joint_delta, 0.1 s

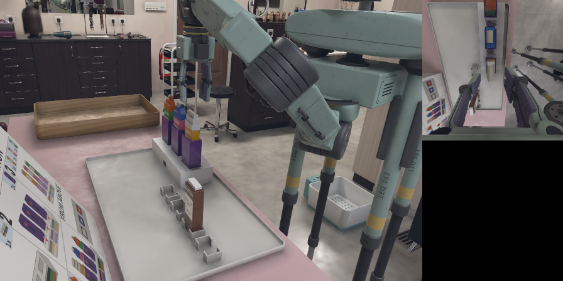R joints -15 120 57 110 49 106 -4, 436 -278 1110, 0 0 -100, -96 26 0, 48. Torso joints 619. Base. Camera 978 371 1343, -63 -67 -40, -74 67 5

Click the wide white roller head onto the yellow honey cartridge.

R552500485508490506433532 B500500500
